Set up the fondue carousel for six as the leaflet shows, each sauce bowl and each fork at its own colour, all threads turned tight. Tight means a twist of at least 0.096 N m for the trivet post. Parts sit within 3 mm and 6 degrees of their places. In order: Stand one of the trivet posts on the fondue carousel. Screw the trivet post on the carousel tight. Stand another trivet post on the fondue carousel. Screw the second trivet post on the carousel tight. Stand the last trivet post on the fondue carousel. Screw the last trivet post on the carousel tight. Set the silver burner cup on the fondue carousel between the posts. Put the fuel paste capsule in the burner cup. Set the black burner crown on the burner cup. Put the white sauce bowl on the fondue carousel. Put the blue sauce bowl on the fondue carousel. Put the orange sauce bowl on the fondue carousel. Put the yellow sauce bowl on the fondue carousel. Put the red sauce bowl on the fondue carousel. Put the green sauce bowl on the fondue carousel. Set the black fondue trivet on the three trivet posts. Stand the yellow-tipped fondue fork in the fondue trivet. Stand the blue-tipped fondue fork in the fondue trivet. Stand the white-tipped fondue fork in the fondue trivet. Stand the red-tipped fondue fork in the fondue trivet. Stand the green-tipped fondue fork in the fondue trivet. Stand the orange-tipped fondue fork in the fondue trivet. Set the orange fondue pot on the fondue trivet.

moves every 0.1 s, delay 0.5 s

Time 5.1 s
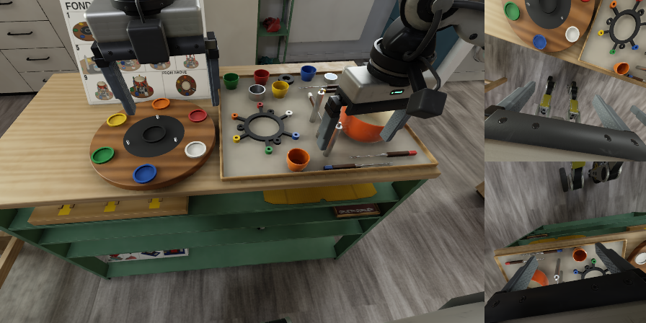C552 R549572321500600500401500483110e614528290 L475552319500600500598500517110e412501285 E490551

hold
B500500498
B500500491
B500500481
B500500472
R501500500 L501500500 B500500464
B500500455
L501500500 B500500447
R501500499 B500500441
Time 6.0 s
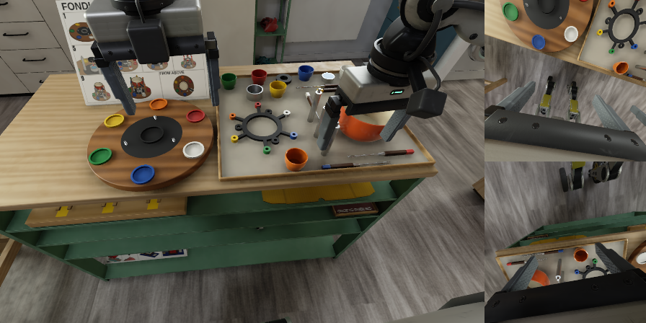C552 R549572321500600500401500483110e613528291 L475552319500600500598500517110e411501284 E490551

B500500435
B500500430
B500500425
B500500422
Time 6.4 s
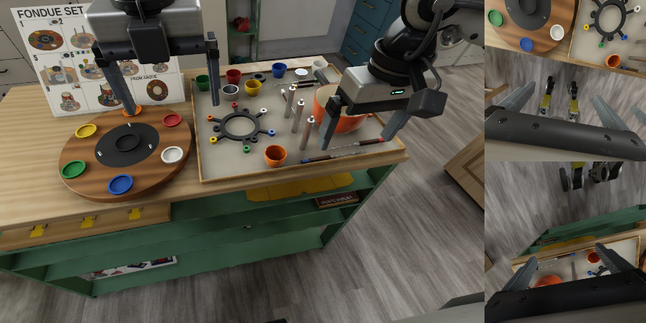C552 R550572321500600500401500483110e614528289 L475552319500600500598500517110e412501285 E490551

L501500500 B500500419
B500500418
B500500418
B500500420
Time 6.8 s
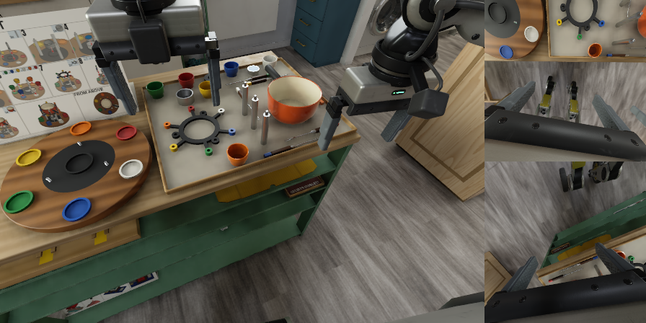C552 R550572320500600500401500483110e612528292 L475552319500600500598500517110e410501283 E490551

R500500500 B500500422
B500500425
B500500428
B500500433
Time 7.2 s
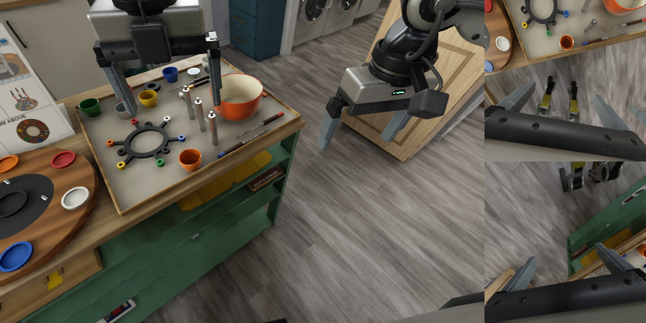C552 R550572320500600500401500483110e614528289 L476552320500600500598500517110e412501286 E490551

B500500439
L499500500 B500500447
B500500454
R499500500 B500500462
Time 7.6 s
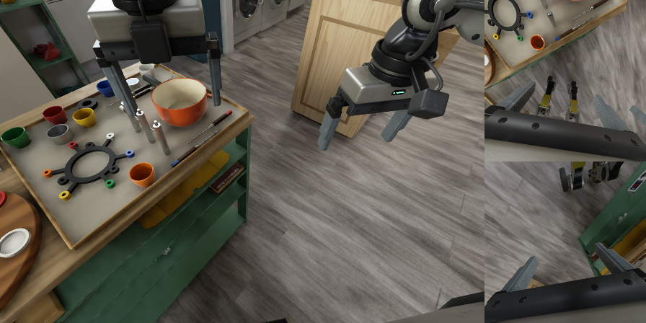C552 R550572320500600500401500483110e614528289 L476552320500600500598500517110e412501286 E490551

B500500470
B500500479
L499500500 B500500489
R499500501 B503500497
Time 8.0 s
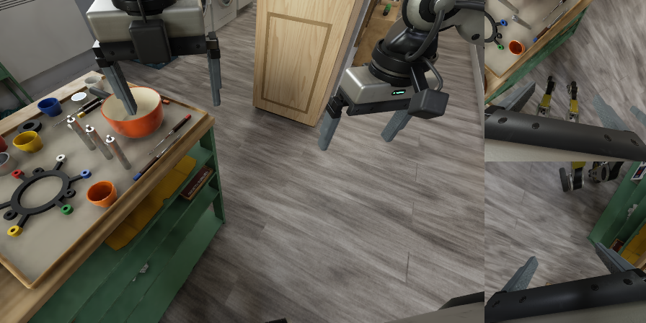C552 R550572320500600500401500483110e613528291 L475552320500600500598500517110e411501284 E490551

B512500500
B525500500
B538500500
B549500499
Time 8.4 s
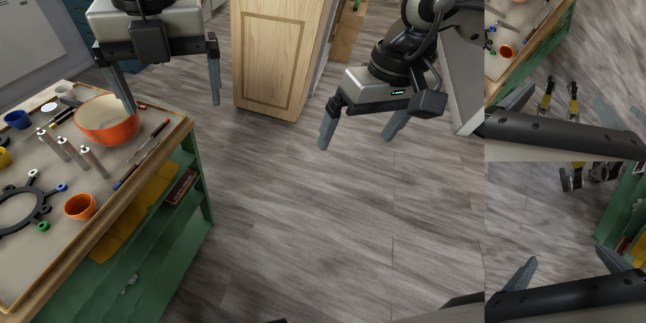C552 R550572320500600500401500483110e614528289 L475552320500600500598500517110e412501286 E490551

B557500499
B561500499
B561500500
B557500500
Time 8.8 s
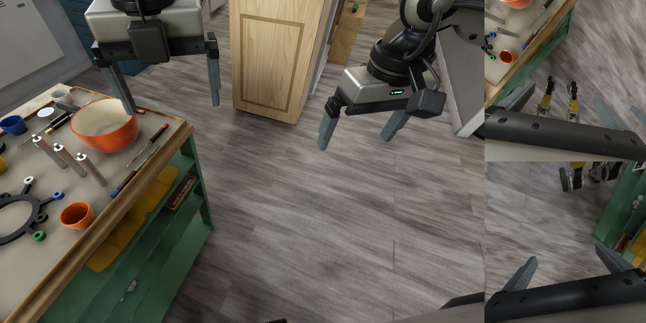C551 R549572321500600500401500483110e614528287 L475552320500600500598500517110e412501283 E490551

B550500500
B540500499
L500499498 B528500499
B514500500
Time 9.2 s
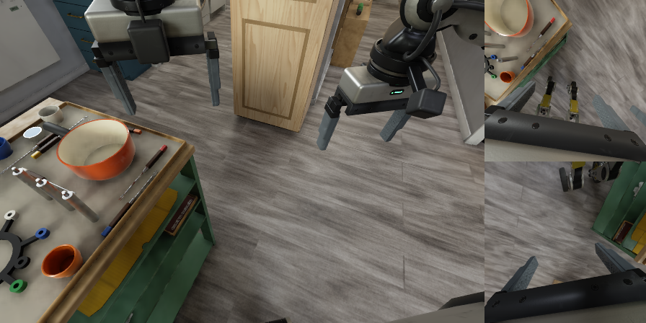C552 R549573321500600500401500483110e614528289 L475553320500600500598500517110e412501285 E490551

B504500503
B499500510
B499500519
B500500529
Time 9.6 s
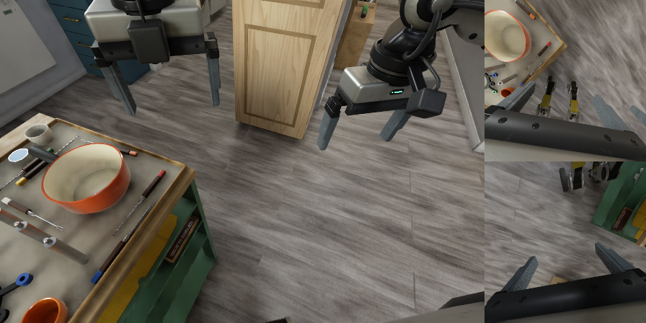C552 R549573320500600500401500483110e614528289 L475553319500600500598500517110e412501285 E490551

B501500539
R499500500 L499500500 B500500547
B500500555
B500500562
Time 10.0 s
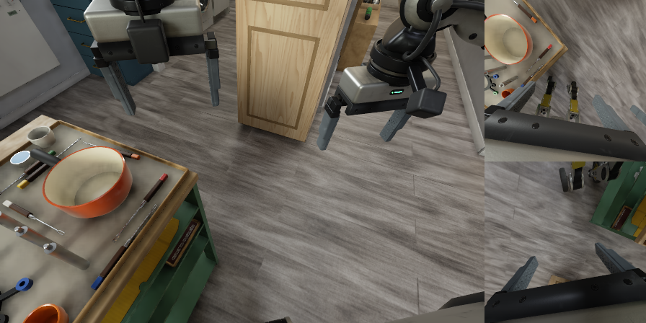C552 R549572321500600500401500483110e614528290 L475552319500600500598500517110e411501286 E490551

B501500568
B500500573
R499500500 L499500500 B500500576
B500500579
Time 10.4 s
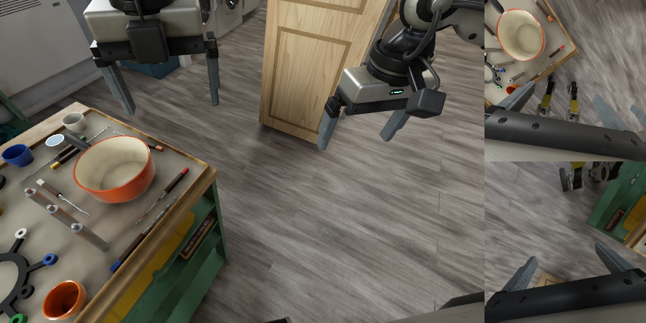C552 R549572321500600500401500483110e613528290 L475552319500600500598500517110e411501285 E490551

B500500581
B500500581
B500500580
B500500578
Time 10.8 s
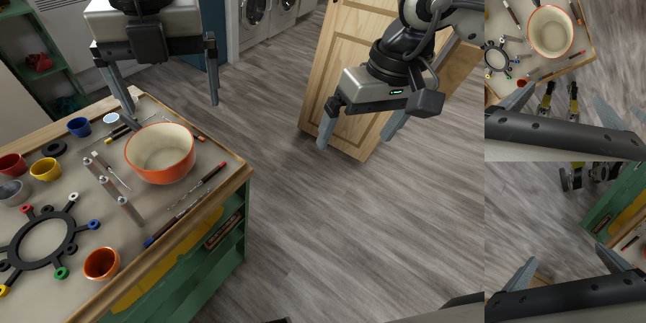C552 R549572321500600500401500483110e615528287 L475552319500600500598500517110e413501288 E490551

B500500575
B500500570
B500500564
B500500557
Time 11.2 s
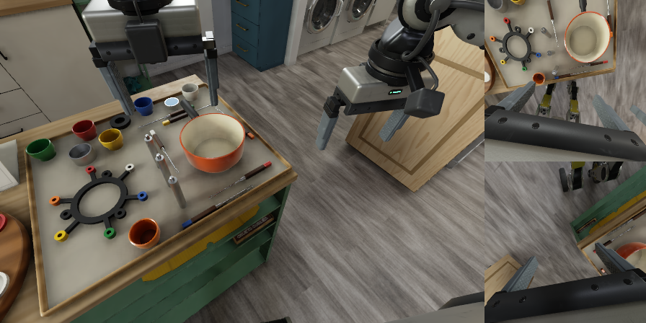C552 R549573321500600500401500483110e613528290 L475552319500600500598500517110e411501285 E490551

R501500500 L501500500 B500500550
B500500542
B500500533
B500500524
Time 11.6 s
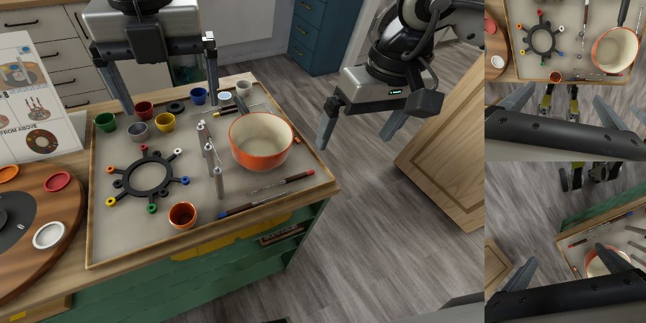C552 R549573321500600500401500483110e613528290 L475552319500600500598500517110e411501285 E490551

L501500500 B500500514
R501500499
L501500500
R501500500
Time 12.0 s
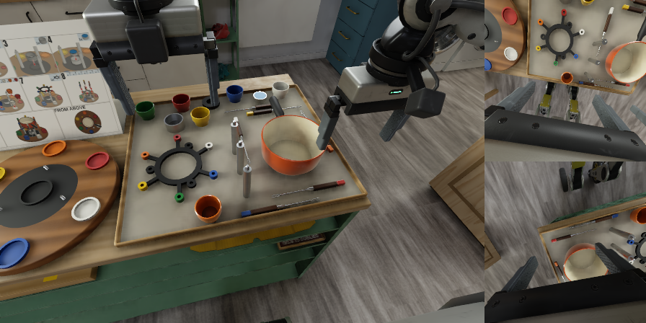C552 R549572321500600500401500483110e614528290 L475552319500600500598500517110e411501285 E490551

hold
hold
hold
E496498
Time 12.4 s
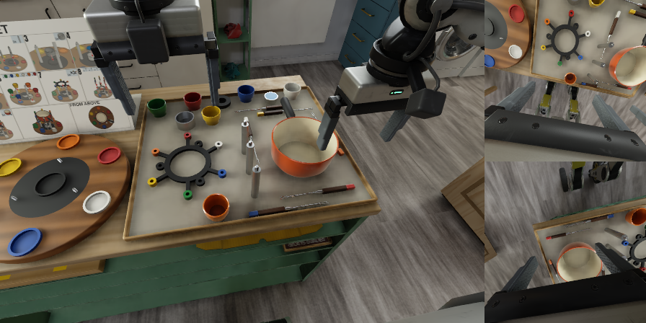C552 R549572320500600500401500483110e614528290 L475552319500600500598500517110e411501285 E490551

E477487
E448470
E422455
E413451
E427459
hold
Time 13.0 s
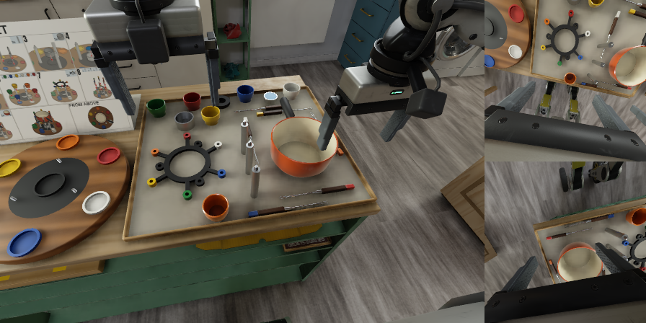C551 R547573322500600500402500481110e612528292 L473553319500600500598500520110e410501283 E489550

hold
hold
hold
hold
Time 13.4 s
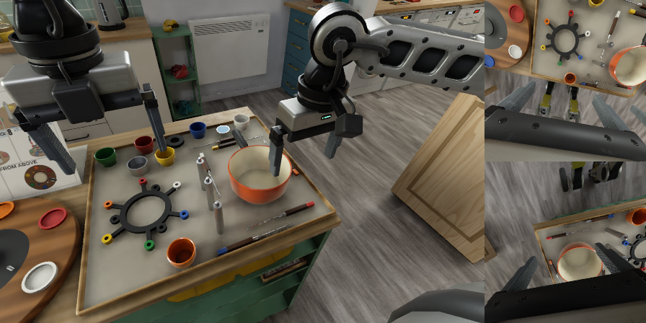C540 R516576330500600500414500450110e587532323 L446556303500600500586500551110e398505249 E470540

hold
hold
R491501496500499500492 L494500493
R479503491500499500473 L486500485
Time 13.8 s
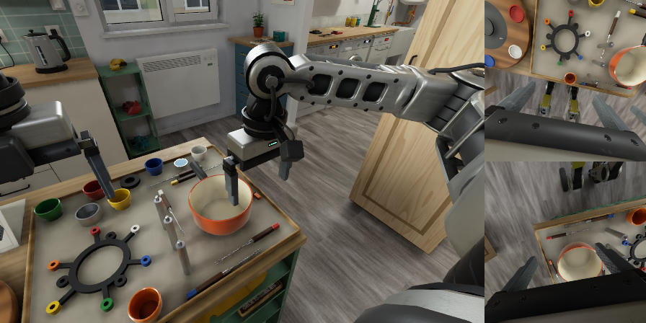C538 R509577330500600500417500444110e580533328 L441557298500600500583500557110e397505241 E466537

R465505484500498500500 L477500475
R454507480500497500471 L471500467
R447510477500496500500 L467500463
R445513476500496500490 L465500462e480506453
R449517477500497500500 L465500461e484507451
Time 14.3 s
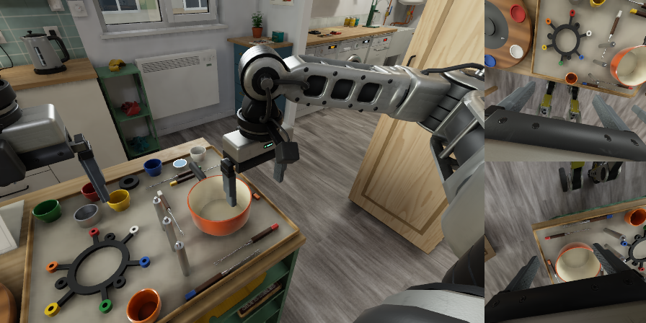C538 R504578328500600500418500443083e575533330 L438557295500600500583500556110e395506238 E466537

R457520481500498501500 L465500461e486512450
R473521488 L465500461e490514451
R489520495500499501500 L465500461e494514451
R498512499 L466500461e498515451
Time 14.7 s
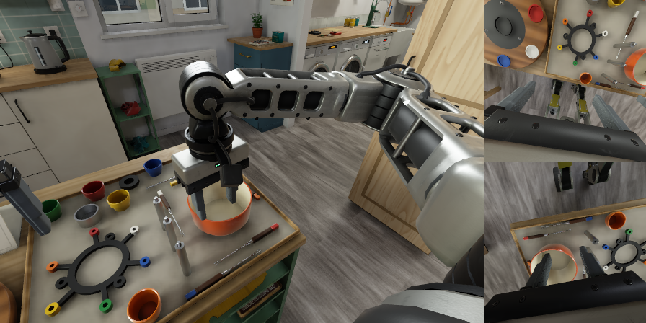C538 R483582319501600500421500439044e552536337 L425557280500600501583500556110e385509220 E466537

R500504500500500500497 L466500461
L467500463
L470500467
L477500475
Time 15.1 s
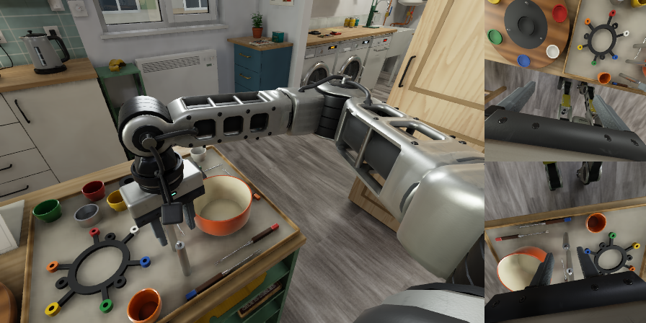C538 R470591313500600500422500437044e538540337 L410557263500600501583499556110e381514198 E466537

L484500483
L492500492
hold
L500500500
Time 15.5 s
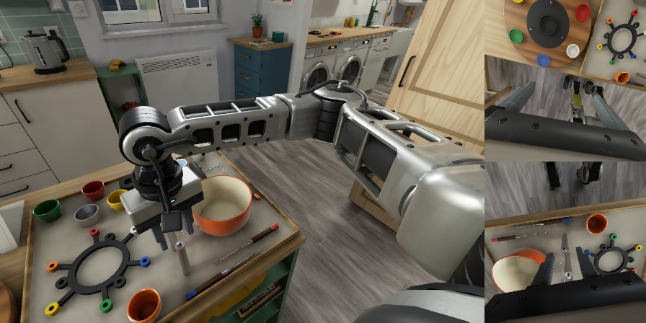C538 R470592313500600500422500437041e538540337 L394557246500600501583499556110e382522179 E466537

hold
R500501501
R500507501
R500515500
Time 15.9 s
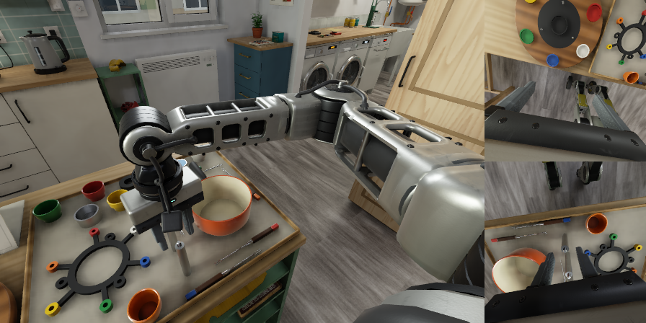C538 R470592313500600500422500437041e538540336 L391557243500600500583500556110e384524174 E466537

R500522500
R500526500
R500525500
R500520500
R500515500
R500510500
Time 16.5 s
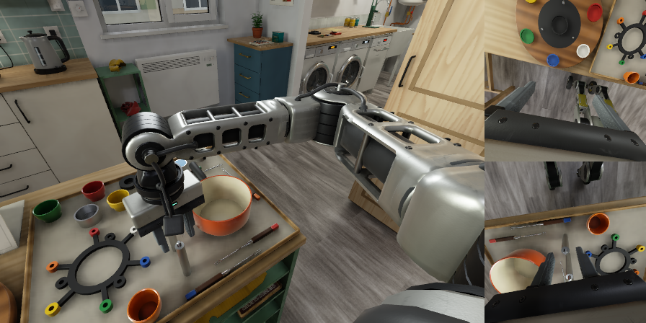C538 R470596313500600500422500437041e538543336 L391557243500600500583500557110e384524174 E466537

R500505500
hold
hold
R500500500500500500460
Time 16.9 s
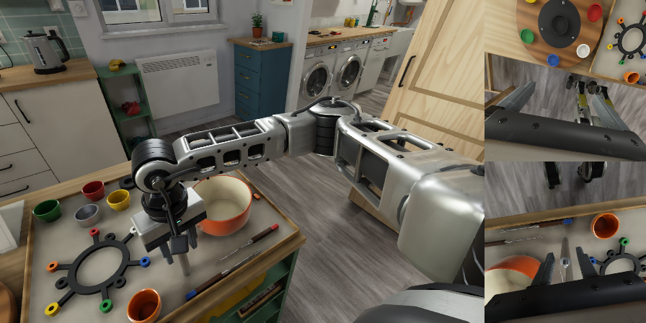C538 R470607313500600500422500437041e539547335 L391557243500600500582500557110e384524174 E466537

hold
hold
hold
hold
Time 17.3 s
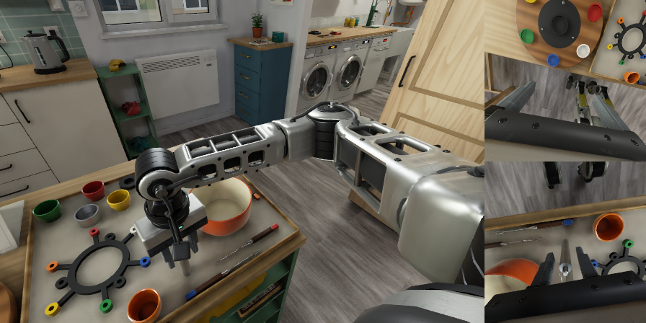C538 R470608313500600500422500437041e539548335 L391557243500600500583500557110e384524174 E466537

hold
R500491500
R500481500
R500471500
R500466500
R500469500
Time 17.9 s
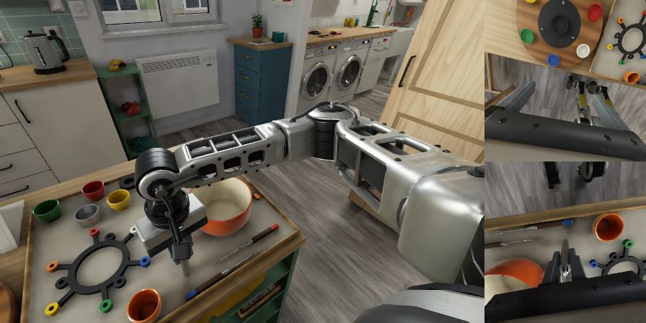C538 R470608313500600500422500437017e539548335 L391557243500600500583500557110e384524174 E466537

R500478500e501487502
R500489500e500491501
hold
hold
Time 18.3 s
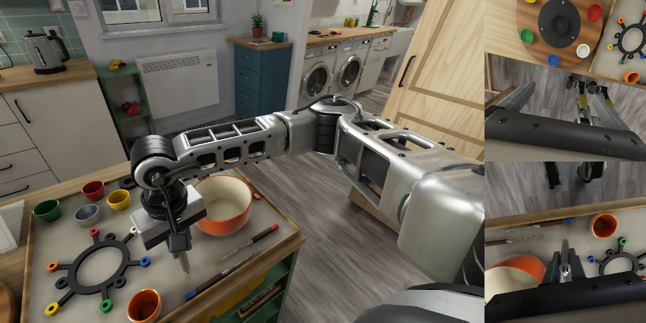C538 R470599313500600500422500437017e539543336 L391557243500600500582500557110e384524174 E466537

hold
B500500504
B500500512
B500500522
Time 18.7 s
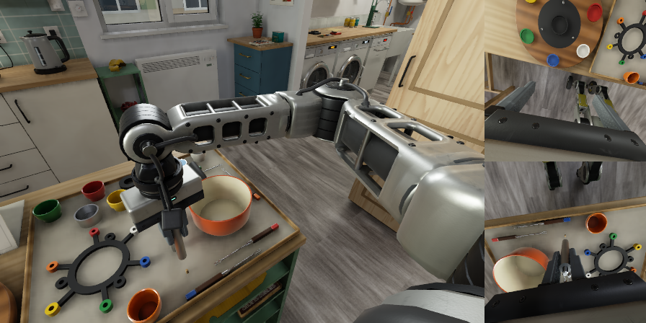C538 R470591313500600500422500437017e538539337 L391557243500600500582500557110e384524174 E466537

L500500499 B500500532
R499500500 B500500540
L500500499 B500500547
B500500554
B500500561
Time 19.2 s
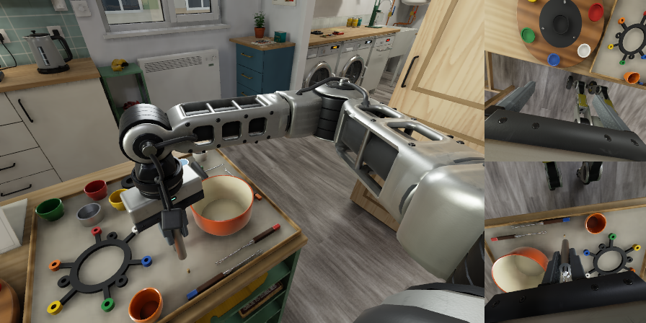C538 R470591313500600500422500437017e538539336 L391557243500600500582500557110e384524174 E466537

L499500499 B500500567
R499499499 B500500572
B500500576
B500500579
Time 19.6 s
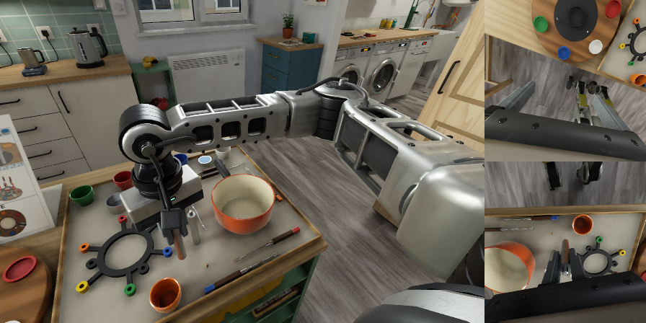C538 R470591313500600500422500437017e535539337 L391557242500600500582500557110e385524171 E466537

R500500500501499501500 B500500581
B500500582
R500500500500500500500 B500500582
B500500581
